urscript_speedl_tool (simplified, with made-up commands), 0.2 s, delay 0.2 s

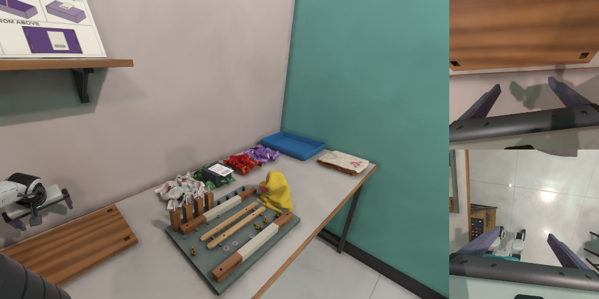R 356 193 27, 0 100 0, 66 0 -75, 128. L -641 527 589, -38 80 46, -70 7 -71, 128. Base. Head 49 24. Camera 608, 0 41 91, 100 0 0

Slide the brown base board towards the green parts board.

right: speedl(in_tool([0.000, 0.000, 0.000, 0.00, 0.00, 0.00]), a=5)
right: rq_move(0)
left: speedl(in_tool([0.001, 0.019, 0.011, -0.05, -0.06, 0.05]), a=5)
left: rq_move(1)
set_base([0.000, 0.000, 0.00])
set_head([0.00, 0.00])
